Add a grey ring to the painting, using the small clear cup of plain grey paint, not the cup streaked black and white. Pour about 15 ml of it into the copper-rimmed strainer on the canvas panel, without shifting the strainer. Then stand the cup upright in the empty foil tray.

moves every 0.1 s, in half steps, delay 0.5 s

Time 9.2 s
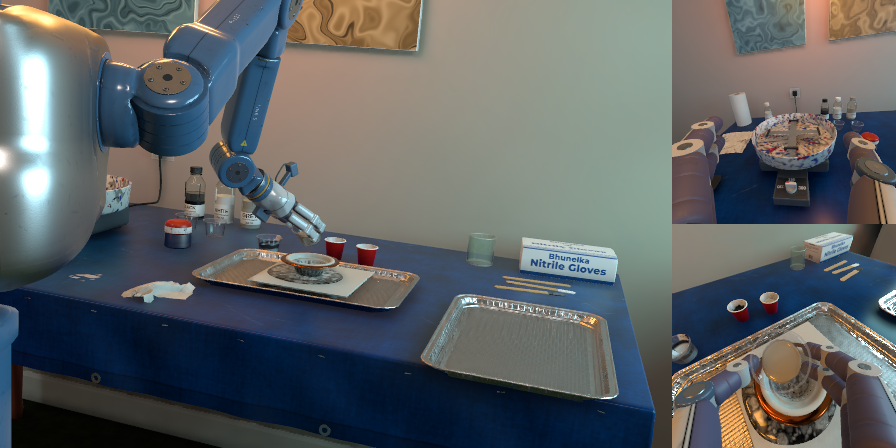C511 R493579611562557554566501424045t500465645i512528647m488525647e473471545 L317534606518507598597516481126t500575645i512426647m488426647e288461505

R503498495
hold
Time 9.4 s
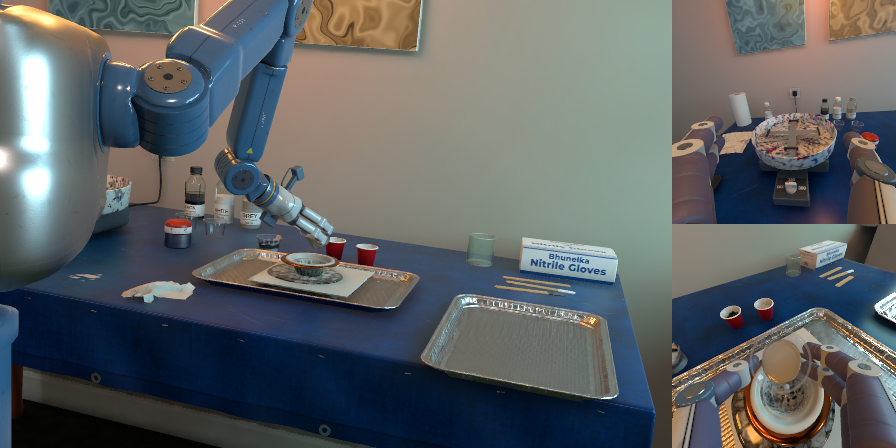C511 R495580611563554555566501425045t500465645i512528647m488525647e475473545 L317534606518507598597516481126t500575645i512426647m488426647e288461505

hold
R503498495502500497500
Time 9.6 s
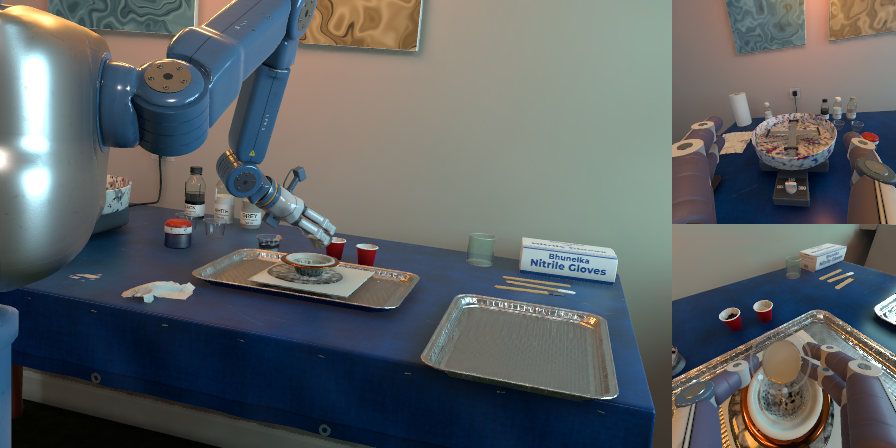C511 R496580611563554556566501425045t500465645i512528647m488525647e475473545 L317534606518507598597516481126t500575645i512426647m488426647e288461505

R502498494505500493500
R502500494508502491500
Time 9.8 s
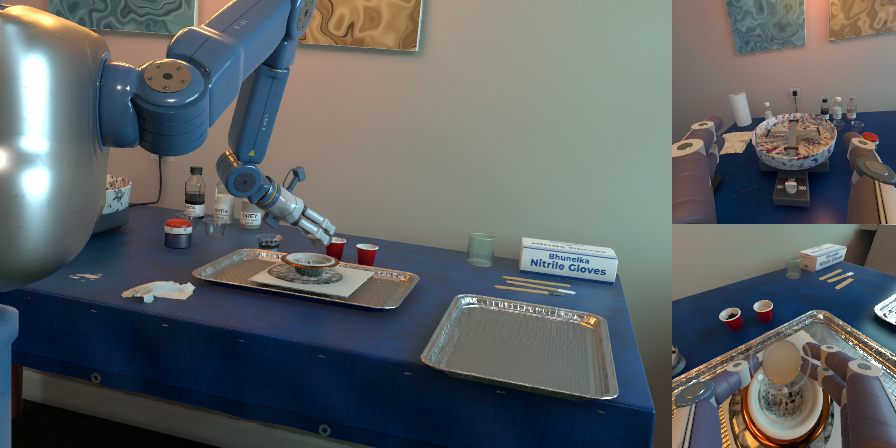C511 R496580611563554556566501425045t500465645i512528647m488525647e475473545 L317534606518507598597516481126t500575645i512426647m488426647e288461505

R502500494512502486500
R502500494514500483500
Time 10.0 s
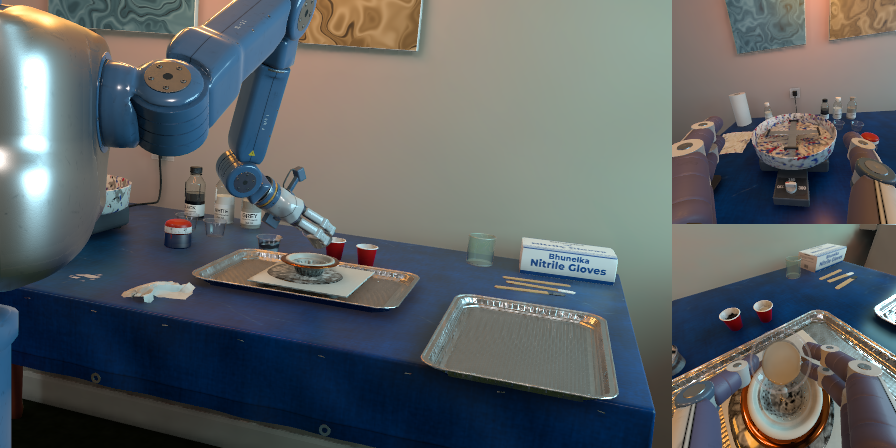C511 R496580611563554556566501425045t500465645i512528647m488525647e475474545 L317534606518507598597516481126t500575645i512426647m488426647e288461505

R502500494515500481500
R502502494515500481500
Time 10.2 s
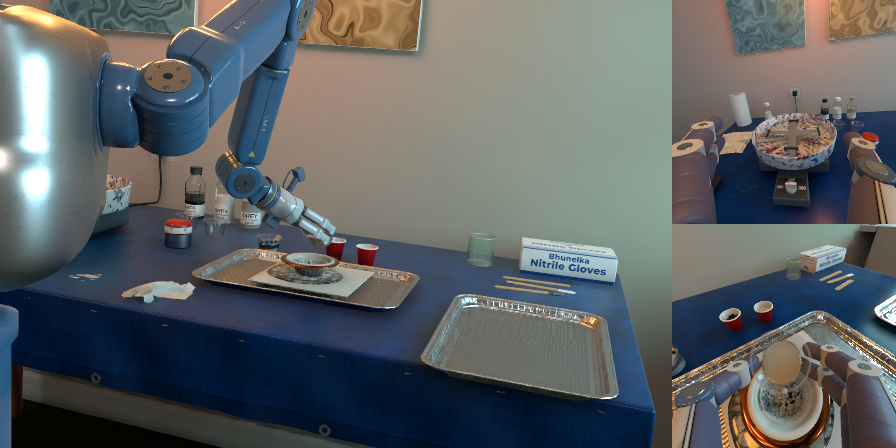C511 R496580611564552557566500425045t500465645i512528647m488525647e474474546 L317534606518507598597516481126t500575645i512426647m488426647e288461505

R501502496514500483500
R502502494513500485500
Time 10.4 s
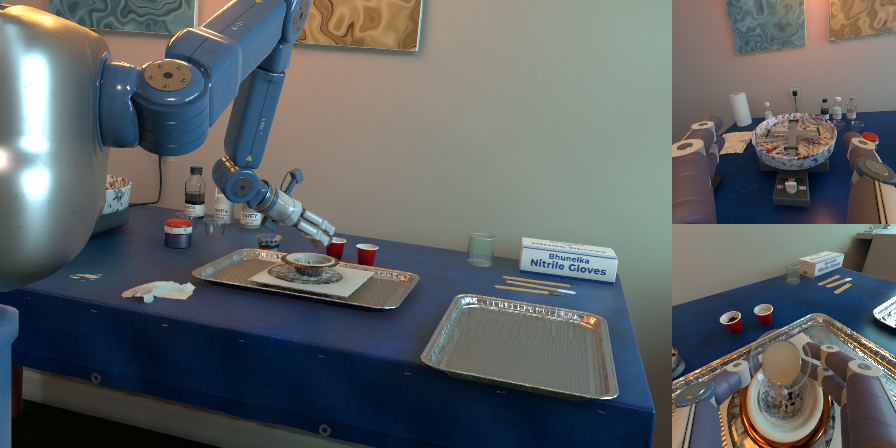C511 R495580611567546558565501424045t500465645i512528647m488525647e472476549 L317534606518507598597516481126t500575645i512426647m488426647e288461505

R502500494512500486500
R502502494510502485500
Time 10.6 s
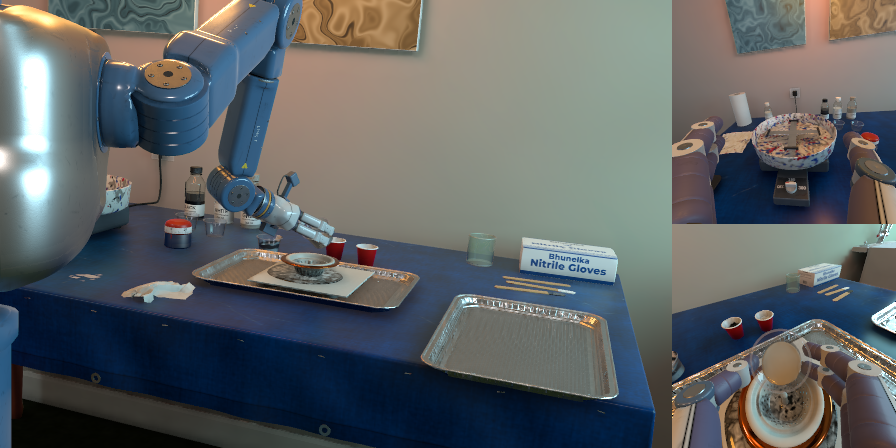C511 R495580611570539561565501424045t500465645i512528647m488525647e468479551 L317534606518507598597516481126t500575645i512426647m488426647e288461505

R501502496509502487500
R499502494510500490500
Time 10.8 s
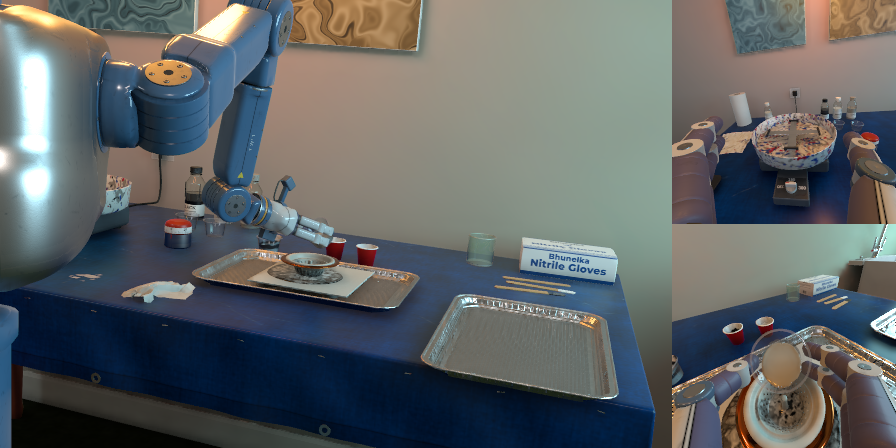C511 R495580611572531563566501425045t500465645i512528647m488525647e465483554 L317534606518507598597516481126t500575645i512426647m488426647e288461505

R499500494508498491500
R501500496507500493500
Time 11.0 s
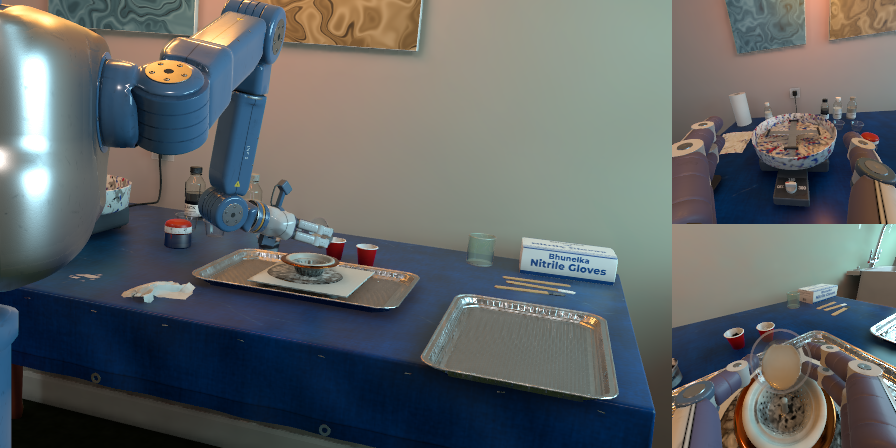C511 R495580611573524564566501425045t500465645i512528647m488525647e463486556 L317534606518507598597516481126t500575645i512426647m488426647e288461505

R502500494506500492500
R501500496505500493500
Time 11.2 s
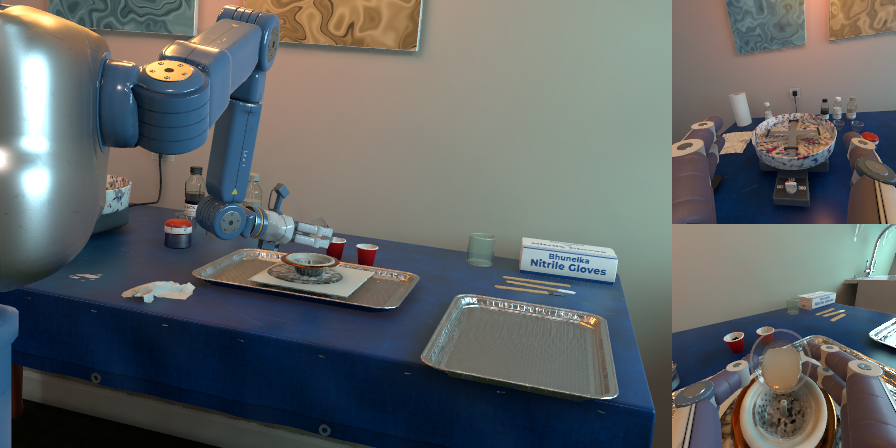C511 R495581610575519564565500424045t500465645i512528647m488525647e460489558 L317534606518507598597516481126t500575645i512426647m488426647e288461505

R501500496503500495500
R502498497503500495500
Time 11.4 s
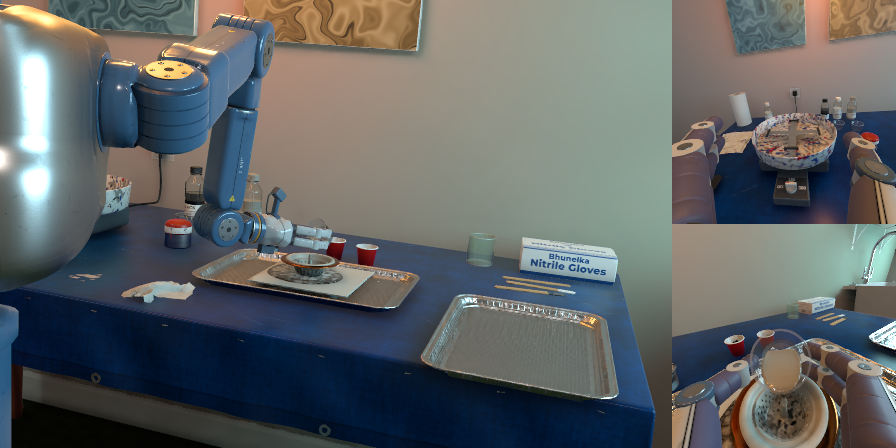C511 R495581610575514565566500425045t500465645i512528647m488525647e459492559 L317534606518507598597516481126t500575645i512426647m488426647e288461505

R502498497505500496500
hold
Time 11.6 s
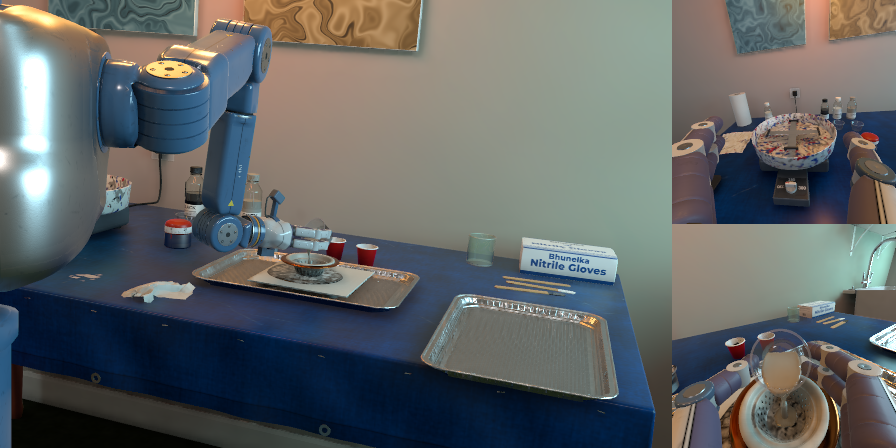C511 R495581610575511565566500425045t500465645i512528647m488525647e458494560 L317534606518507598597516481126t500575645i512426647m488426647e288461505

R501500496501502498500
R501498496
